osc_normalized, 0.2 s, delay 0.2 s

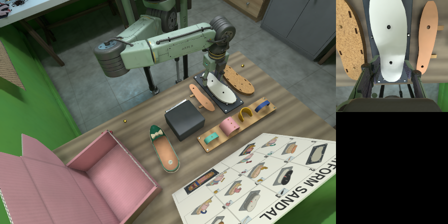R 507 149 835, 0 0 -100, 23 -97 0, 57. Base. Camera 945 -100 1441, -48 2 -88, 24 96 -11

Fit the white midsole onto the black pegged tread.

[0.000, 0.000, 0.000, 0.000, 0.000, 0.000, -0.13, 0.000, 0.000, 0.000]
